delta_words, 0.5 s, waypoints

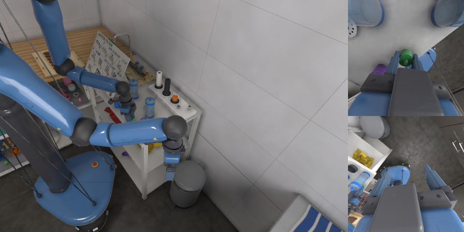R 54 691 400, 0 100 0, 4 0 -100, 94. L -161 899 811, 13 99 -3, -24 0 -97, 36. Base. Camera 931, 8 72 69, 99 -11 0

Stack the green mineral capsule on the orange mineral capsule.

R right 0 L right 1 up 10 away 2 tipaway 0 close 12 B500500500
